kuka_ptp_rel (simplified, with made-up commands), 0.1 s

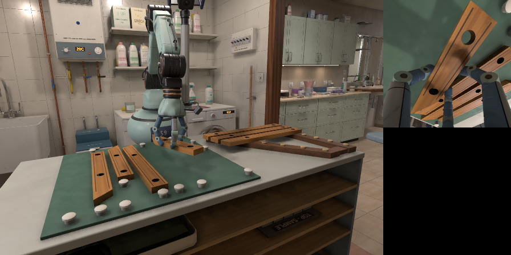R joints 11 40 89 -5 45 63, 551 -126 88, 2 -8 -100, 33 -94 8, 53, tips 0 -37 148, 28 19 146, -27 19 148. Torso joints 317. Base. Camera 1225 -372 294, -88 42 -21, 44 90 -3

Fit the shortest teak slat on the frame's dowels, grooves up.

PTP_REL {A1 -1.00, A2 0.98, A3 -2.08, A4 0.20, A5 0.99, A6 -3.32}
GRIP(38.4)
